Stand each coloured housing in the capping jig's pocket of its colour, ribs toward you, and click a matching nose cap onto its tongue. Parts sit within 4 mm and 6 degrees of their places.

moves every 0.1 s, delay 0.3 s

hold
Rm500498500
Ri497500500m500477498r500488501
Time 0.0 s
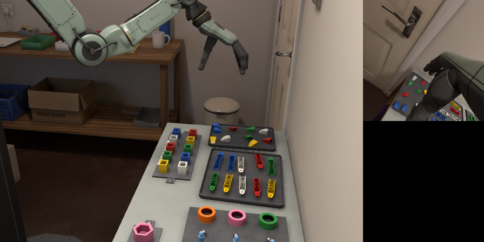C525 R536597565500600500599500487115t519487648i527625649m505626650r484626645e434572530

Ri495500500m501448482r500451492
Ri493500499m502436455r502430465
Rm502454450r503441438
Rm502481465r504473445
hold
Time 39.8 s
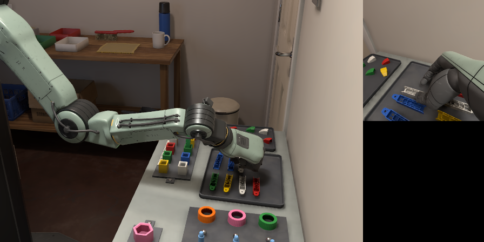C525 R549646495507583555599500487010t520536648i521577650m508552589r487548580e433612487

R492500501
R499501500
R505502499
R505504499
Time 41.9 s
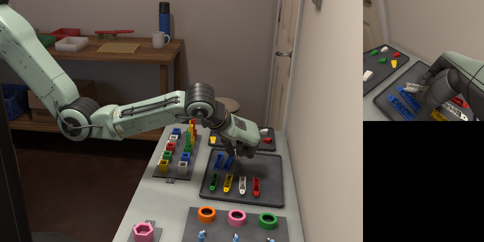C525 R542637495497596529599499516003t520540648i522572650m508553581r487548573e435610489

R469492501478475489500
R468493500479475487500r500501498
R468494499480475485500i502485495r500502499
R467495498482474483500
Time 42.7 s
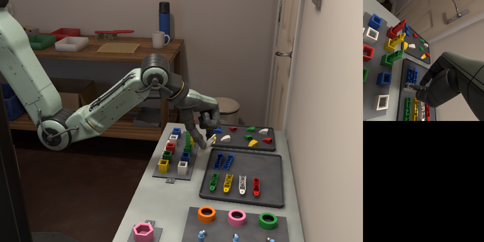C525 R517628492539588473559499581003t520541648i521572650m508554576r487552567e409625496

R475508495494480481500
R481510495496485486500
R489511496498491491500
R495509498499495495500t502515495i502486495
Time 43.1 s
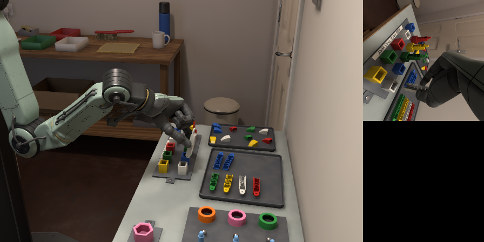C525 R506627491572566479529500596003t520541648i521572650m508554576r487552567e388631498

Rt502509497i501491497
Rt502506499i501495499
hold
Ri501494498
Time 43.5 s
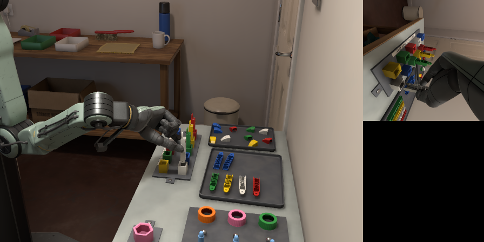C525 R502631489582555487516500599003t520541648i521572650m508554576r487552567e383631500

R499501501
hold
R499502501
R500505501
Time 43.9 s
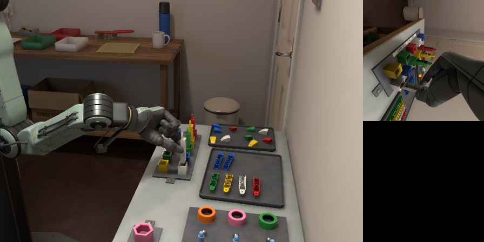C525 R502631489582556487516500599004t521540649i521572650m508554576r487552567e383631500

R500507500
R500507499501500500500
R500510499502500500500
R500512498503500500500t501509497i501492498
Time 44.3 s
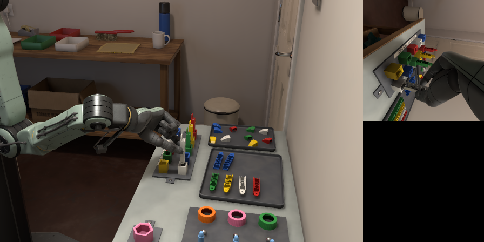C525 R501632490582556487516500599004t521540649i521572650m508554576r487552567e382632501

R500512497504500500500t499504498
R500512498504500499500t499503499i501496499
R500508499t498494502i499506502m500499514r500496512
R500503499501500500500t498497503i499503503
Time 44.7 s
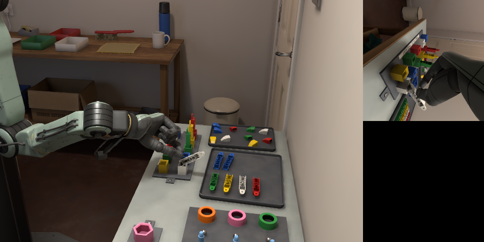C525 R501637489582556489516496599000t522547646i522566648m508554576r487552567e380632501

Rt499499502i499502502r500498510
Rt499503501i500497501
Rt500506500i501494500
Rt500505500i501494500
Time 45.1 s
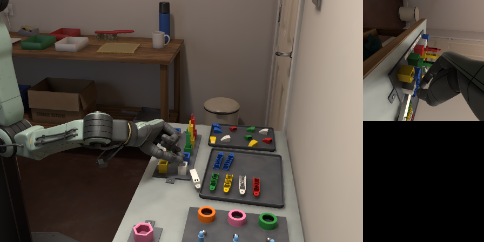C525 R501640489582556491516493598000t520544649i521569650m508552588r487548578e380632501

Rt500507498i501492497m500500499r500500499
Rt501513496i502486495m500500496r500500496
Rt500504499i500497499
Rt500502499i500502500m500500497
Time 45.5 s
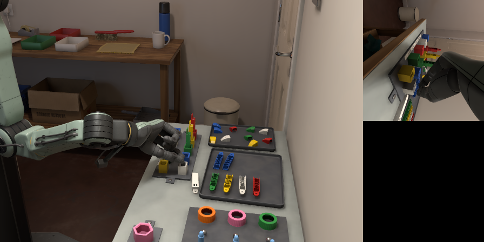C525 R501640489582556491516493598000t519548649i522564651m508553590r487548580e380632501

Rm500500501r500500501
Rm500500502r500500502
Rm500500503r500500502
Rt500504499i500501500r500500502
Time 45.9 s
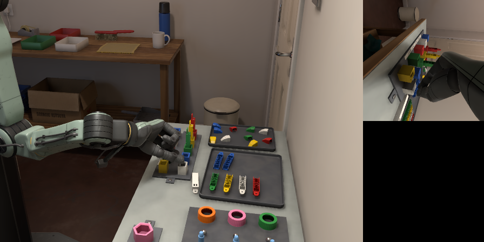C525 R501640489582556491516493598000t519546649i523561650m508553586r487548577e380632501

hold
hold
Ri500502500
hold
Rt500503499
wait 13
Ri500503501
hold
Rt500504499i500501500
Rt501505498i501497499m500500498r500500498
R501494501500502500500t500502499i500500499
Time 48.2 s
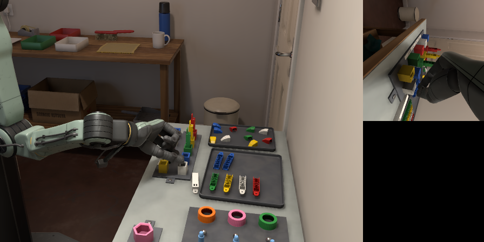C525 R501640489582556491516493598000t519546649i523562651m508553589r487548579e380632501

R503485502500504501500t500494500i498512502m500499500r500500499
R507484504501510504500t500488500i498515501m500500502r500500502
R512489507502518506500t500487500i498517501
R515492509502522506500t500491500i498514500
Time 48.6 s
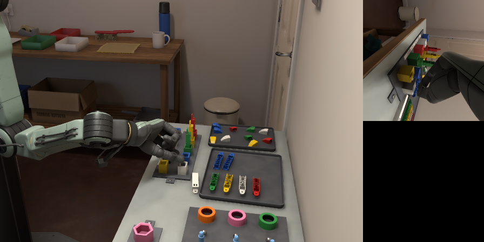C525 R502638489582556489518493598000t519546649i523561650m508553587r487549577e380632501

R517494509502523506500t500497500i499505499
R519498509503523506500
R521500509503523506500t501501500
R522501509503523505500
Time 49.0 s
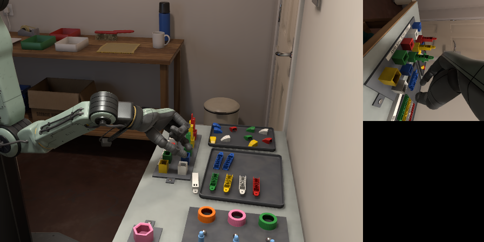C525 R507633491571564470545493589014t519533649i521580652m508553589r487549580e382632502

R523502510504523505500
R524504510506524505500
R525504509506525505500
R527504510506527505500
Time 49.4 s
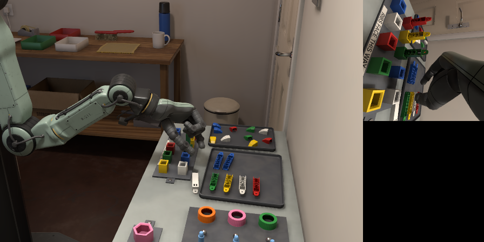C525 R515634494550572451574495567012t519534649i521578651m508553589r487549580e392630503

R530505510508529505500
R530506509509529504500
R530507509509529503500t500501500
R527508508508527502500
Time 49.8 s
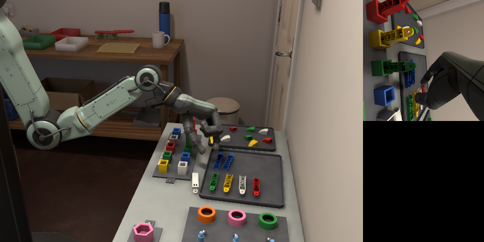C525 R526636498522580444595497532012t519534649i521578651m508553589r487549580e412625509

R519509505506520501500
R510510502503512500500
R504505501
R501501501501501500500
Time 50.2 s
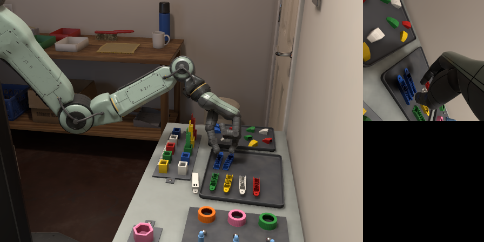C525 R537640502495587451599500490012t520535649i521578651m508553589r487549580e430615514

hold
hold
R503504500500505500500
R507507501500510500500
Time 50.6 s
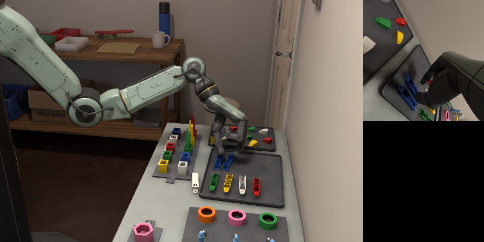C525 R538642503491588454598500482011t520535649i521578651m508553589r487549580e432613515

R508509502500511500500
R506510502500509499500
R500506502500505499500
R495501502
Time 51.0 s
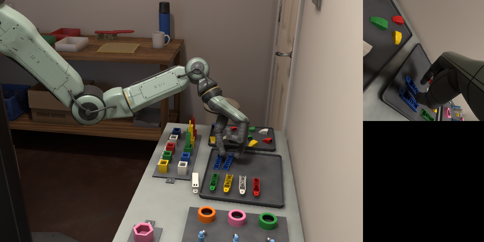C525 R540644503487588455596500473011t520535649i521578651m508553589r487549580e436610517

R493500502
R495500502
R500504501
R504507499t500501500i500498500
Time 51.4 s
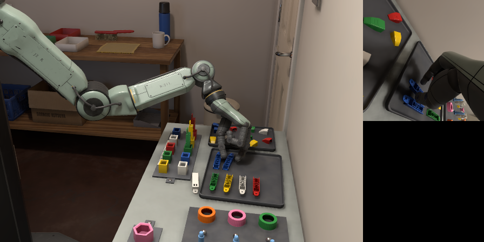C525 R540646504485588456594500466011t520535649i521578651m508553589r487549580e436610518

R504506498t500504500i500495500
Rt500504500
Rt500504500i501495500
Rt500504500i501495500
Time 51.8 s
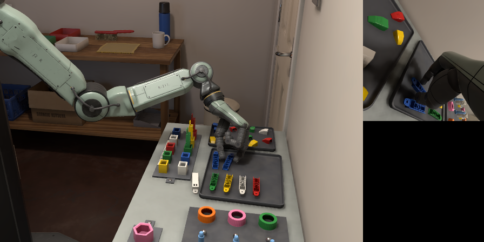C525 R540648504485588456594500466010t520536649i521577651m508553589r487549580e436610518

Rt500504500i501494500
Rt500505498i501493497r500500499
R499501500t501511496i502486495m500500496r500500497
R499494500t502517494i503482493r500500496
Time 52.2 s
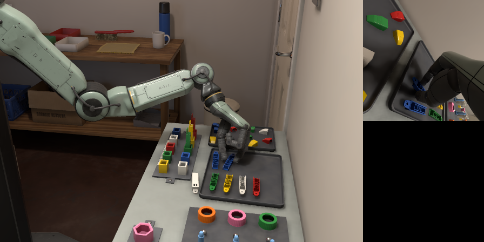C525 R540648504485588456594499466005t520540649i521574651m508553589r487549580e436610518

R498484502501501500500t501512496i502488496m500500496
R491473508506506498500t501507498i501493498m500500496r500500497
R482467515512512495500t501508498i501492498m500500496r500500497
R475465520518518491500m500500496r500500497
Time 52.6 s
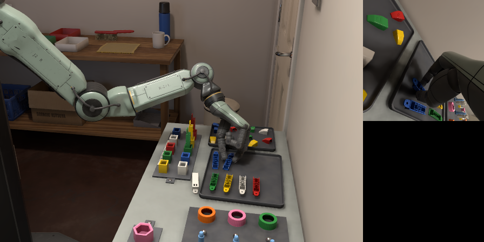C525 R540646504485589456594500466003t519540648i521571650m508553586r487549576e436610518

R470466522521522487500t502510498i502490497m500500496r500501497
R468467523522523485500t502512497i502488496r500501497
R467468524521524484500t502514496i502486495m500500497r500501497
R466469524519524482500t502515495i502484495m500501497r500501497
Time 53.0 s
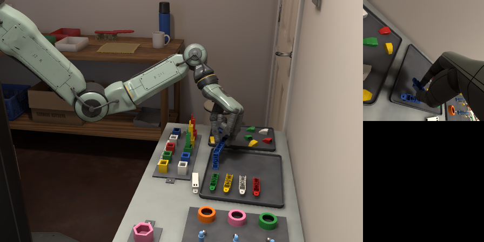C525 R531632512489597479585499447004t519540648i521572650m508553581r487549573e433612518

R466470525517524480500t503517494i503483494
R466472526515524479500t502517494r500501498
R467476527512524478500m500500499r500501499
R470488525510523478500
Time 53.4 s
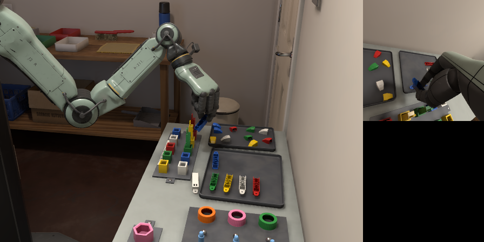C525 R518618524515598510561499420003t520540648i521571650m508554577r487550569e422618520

R474499522508521478500
R479511518505519479500
R483521515503518481500
R486527513502516482500t503515496i502485495
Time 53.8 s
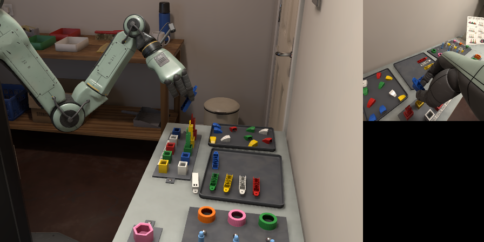C525 R505610535552584515529499404003t519541648i522571650m508554576r487551567e407624524

R487531513501515482500t502510498i501490497
R489534512500515483500t502507499i500493498
R491532510500513485500t502507498i501493498
R494525507500509490500
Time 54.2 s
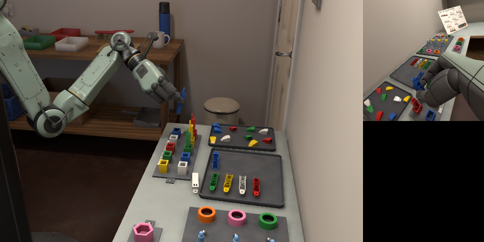C525 R499618541577564501502499400003t520540648i522571650m508554576r487551567e394628522

R497516503500505495500
R499507501
hold
hold
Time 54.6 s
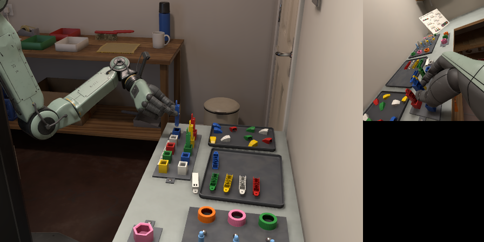C525 R496630545587547487485500401004t520540649i521572650m508554576r487551567e392629523

hold
R499500499
R498501498
R498503499
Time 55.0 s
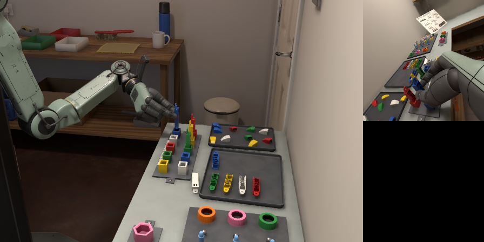C525 R496631545587547486484500401004t520540648i522572650m508554576r487551567e392629523

R500504500
R500506500
R500507500
R500509500499501500500
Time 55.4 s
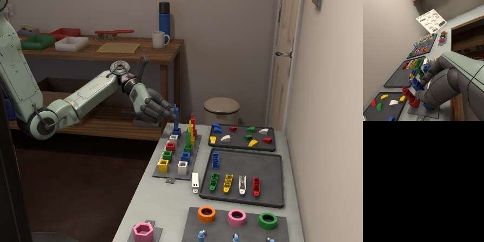C525 R495632544587547486484500401004t520540648i522572650m508554576r487551567e391629522

R501511500
R501512501499500501500
R500511501499500501500
R500507500
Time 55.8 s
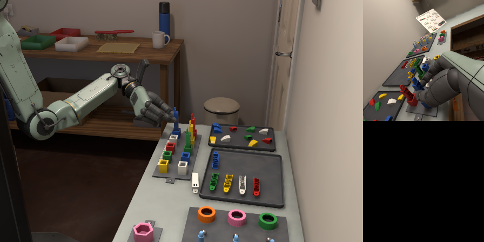C525 R495636544587547485483499401004t520540648i522572650m508554576r487551567e391629522

hold
hold
R500500500500500501500t501506498i501495498
R500500500500500502500t500502500i500498500
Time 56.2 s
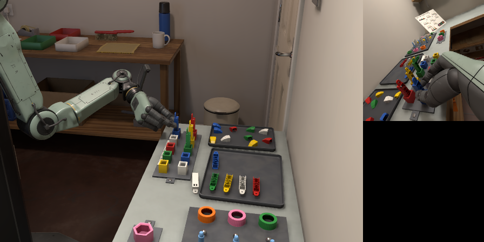C525 R495639544587547484483498401004t521540648i522572650m508554576r487551567e391629522

Rt500499500i500501500
R500500500500500501500
Rt500499500i500501500
Rt500499500
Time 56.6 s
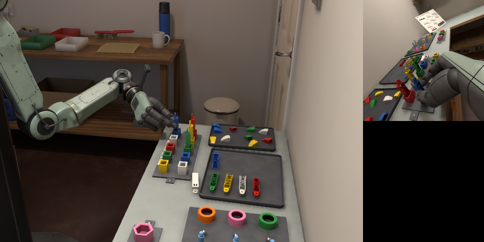C525 R495639544586549484483498401005t521539649i522573651m508554576r487551567e391629522

R500498500t500497500i499503500
R500496500t500496500
R500491500500500499500t500498500i500504500m500500502r500499503
R500484500500500498500i500502500m500496505r500499506
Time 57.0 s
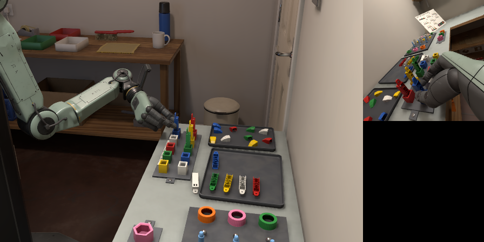C525 R495639544586549484483498401008t521537649i522574651m508554576r487551567e391629522

R501471499t499501500m500500506r500499506
R503461496500499501500m500498507r500499507
R509464489501494508500t499500500m499501508r500499506
R515471483501488515500r500499505
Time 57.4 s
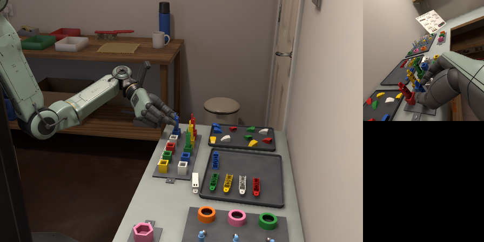C525 R495634544586548485483498401011t520535649i521577651m508552579r487550572e392629523

R518479479500484519500m500501504
R519490478499482521500m500500502
R520498478498481522500
R521501479496480523500m500500501
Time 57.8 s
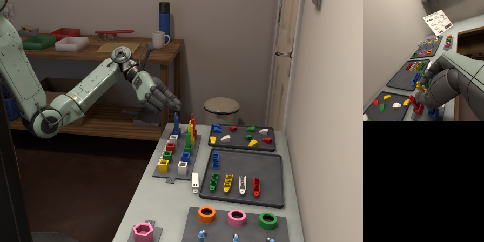C525 R500619539579562496497498400011t520535649i521578651m508552588r487549579e396628522

R521503479494480523500
R522504479492480523500
R523504480490480523500
R524504480488479523500
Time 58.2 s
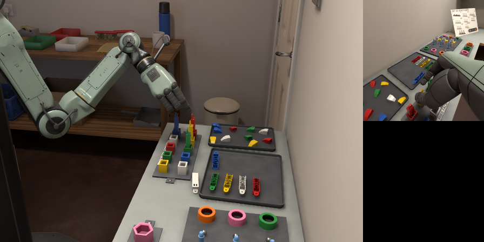C525 R508620531551585512527498404011t519535649i521578651m508552589r487549579e408625520

R524505480485477523500
R524506481483477522500
R523508483481477520500
R521512485479477518500
